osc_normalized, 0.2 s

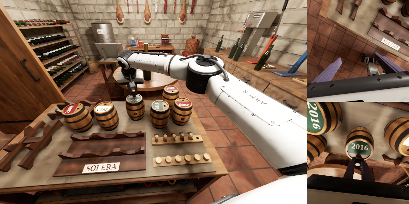R 707 -88 195, 41 -8 -91, 20 98 0, 19. L 320 390 270, 0 0 -100, 34 -94 0, 128. Base. Head -19 39. Camera 152 -28 559, 74 -25 -63, -33 -94 0

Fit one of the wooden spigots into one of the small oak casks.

[0.000, 0.003, 0.003, 0.002, 0.002, -0.006, 1.00, 0.000, 0.000, 0.000, 0.000, 0.000, 0.000, -1.00, 0.000, 0.000, 0.000, 0.000, 0.000]
